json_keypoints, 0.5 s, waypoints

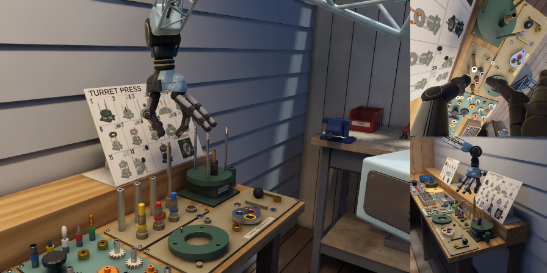R 853 196 254, -5 -6 -100, -70 -71 8, 32, tips 0 -29 176, 30 124 157, 0 26 178, -30 125 157. Camera -99 604 488, 85 -47 -24, -48 -88 2
{"arm": {"points": [858.8, 203.0, 374.1, 871.0, 214.2, 252.4, 834.3, 177.1, 256.6], "thumb": [0.0, -29.2, 175.8], "index": [30.3, 124.4, 157.3], "middle": [0.0, 26.5, 177.8], "ring": [-30.3, 124.6, 156.9]}}

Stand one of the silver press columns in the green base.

{"arm": {"points": [844.2, 264.7, 300.2, 856.6, 275.4, 178.5, 819.3, 238.6, 182.8], "thumb": [0.0, -29.1, 175.8], "index": [30.3, 125.0, 157.3], "middle": [0.0, 26.6, 177.7], "ring": [-30.3, 124.7, 156.8]}}
